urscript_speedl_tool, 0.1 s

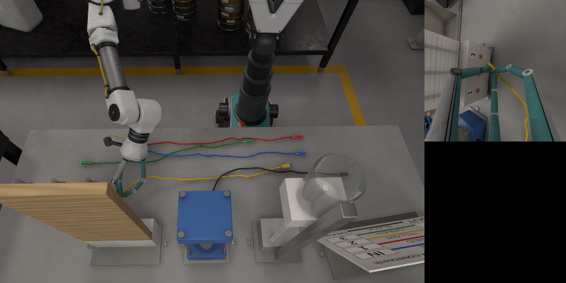R -291 867 302, -34 74 -58, 37 67 64, 9, tips 0 -17 200, 8 1 198, -8 2 198. Base. Camera 1738, 0 87 50, 100 0 0

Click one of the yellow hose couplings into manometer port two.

speedl(in_tool([-0.020, 0.018, -0.002, 0.00, -0.44, -0.50]), a=5)
rq_move(246)
set_thumb([0.000, 0.000, 0.000])
set_index([0.000, 0.000, 0.000])
set_middle([0.000, 0.000, 0.000])
set_base([0.000, 0.000, 0.00])
